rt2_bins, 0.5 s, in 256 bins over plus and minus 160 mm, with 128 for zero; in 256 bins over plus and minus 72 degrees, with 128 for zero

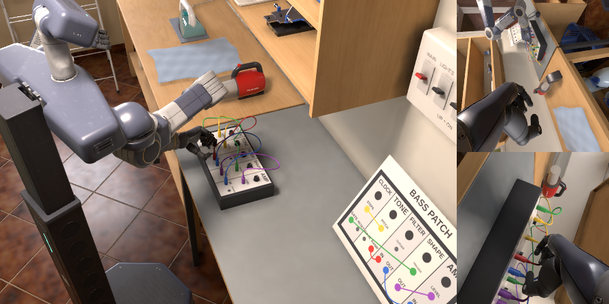R 419 -114 950, 41 -85 -34, 90 44 0, 22, tips 17 21 107, 17 73 108, 6 43 74, -10 40 66, -21 40 59. L 425 518 1111, 82 0 -57, 0 100 -1, 8, tips 18 -30 107, 18 -64 108, 7 -43 74, -10 -40 66, -21 -39 60. Base. Camera -356 -1067 2053, 49 56 -67, 73 -68 -3

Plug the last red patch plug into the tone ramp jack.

0 135 150 188 144 135 124 190 127 128 127 128 128 128 128 128 128 128 128 128 128 128 128 128 128 128 128 128 128 233 128 128 128 128 128 128 128 128 128 128 128 128 128 128 128 128 128 128
